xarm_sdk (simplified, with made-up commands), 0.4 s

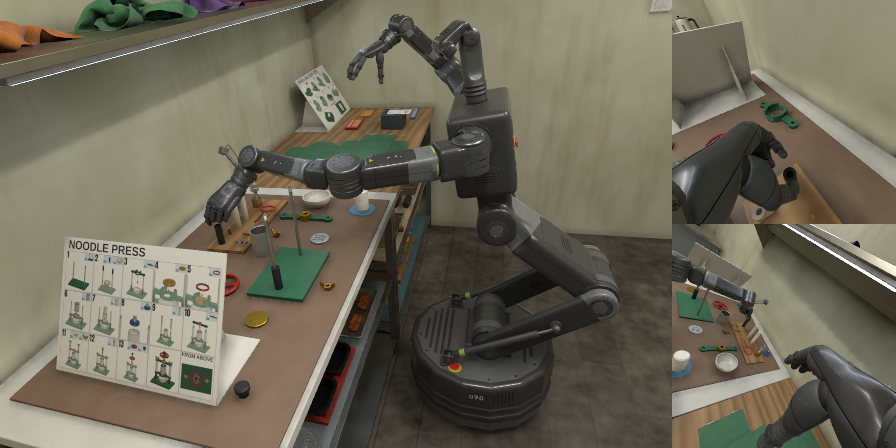R 439 -238 385, 22 19 -96, 71 64 29, 96, tips 15 -12 123, 21 106 124, 4 106 125, -13 107 122, -28 104 102. L 789 345 109, 45 -12 -88, -26 -97 0, 21, tips 15 -21 124, 15 -72 125, 7 -44 74, -10 -40 66, -21 -39 60. Base. Camera 6 1407 736, 31 -82 -48, -95 -30 -10
right.set_servo_cartesian([438.7, -238.4, 384.8, 163.1, 0.0, 131.9])
right.set_gripper_position(850)
right.move_thumb(15.0, -12.1, 123.1)
right.move_index(21.1, 105.7, 124.2)
right.move_middle(4.0, 106.4, 125.3)
right.move_ring(-12.5, 106.8, 121.6)
right.move_little(-28.2, 104.4, 102.2)
left.set_servo_cartesian([788.7, 345.2, 109.5, -179.9, -27.8, -15.1])
left.set_gripper_position(190)
left.move_thumb(14.9, -21.4, 124.1)
left.move_index(15.4, -72.1, 125.4)
left.move_middle(6.6, -43.6, 73.7)
left.move_ring(-9.6, -40.1, 66.1)
left.move_little(-21.0, -39.0, 59.6)
base.move(0.0, 0.0, 0.0)

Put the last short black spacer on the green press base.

right.set_servo_cartesian([438.8, -238.2, 384.8, 163.1, 0.0, 131.9])
right.move_thumb(14.9, -12.0, 123.1)
right.move_index(21.1, 105.6, 124.3)
right.move_middle(3.9, 106.3, 125.3)
right.move_ring(-12.6, 106.7, 121.6)
right.move_little(-28.2, 104.3, 102.2)
left.set_servo_cartesian([788.8, 346.2, 81.4, -179.9, -27.7, -15.1])
left.move_thumb(15.0, -21.2, 124.2)
left.move_middle(6.6, -43.8, 74.0)
left.move_ring(-9.6, -40.3, 65.4)
left.move_little(-20.8, -38.9, 59.6)
base.move(-0.1, 0.1, 0.0)
